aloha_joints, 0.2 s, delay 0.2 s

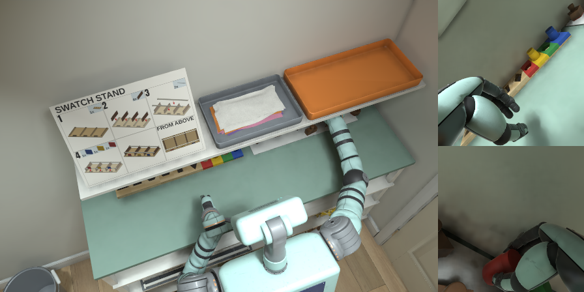R joints 51 52 -6 60 57 -68 33, 683 -519 63, 14 -4 -99, 94 -31 15, 25, tips 12 19 104, 17 57 106, 4 57 105. L joints 30 9 -31 144 42 -147 89, 417 101 103, 24 1 -97, -97 0 -24, 18, tips 13 -24 104, 18 -54 105, 3 -55 105. Torso joints 172. Base. Camera -141 199 1449, 51 -15 -85, -34 -94 -4
[0.516, 0.162, -0.533, 2.520, 0.725, -2.562, 1.555, 0.22, 0.013, -0.024, 0.104, 0.018, -0.054, 0.105, 0.003, -0.055, 0.105, 0.890, 0.916, -0.100, 1.041, 0.990, -1.189, 0.570, 0.32, 0.012, 0.019, 0.104, 0.017, 0.057, 0.106, 0.004, 0.057, 0.105, 0.172, 0.000, 0.000, 0.000]

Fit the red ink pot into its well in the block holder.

[0.516, 0.162, -0.533, 2.520, 0.724, -2.562, 1.555, 0.22, 0.013, -0.024, 0.104, 0.018, -0.054, 0.105, 0.003, -0.055, 0.105, 0.782, 0.974, -0.049, 1.234, 1.046, -1.295, 0.671, 0.13, 0.015, 0.036, 0.100, 0.017, 0.045, 0.102, 0.004, 0.052, 0.103, 0.172, 0.000, 0.000, 0.000]
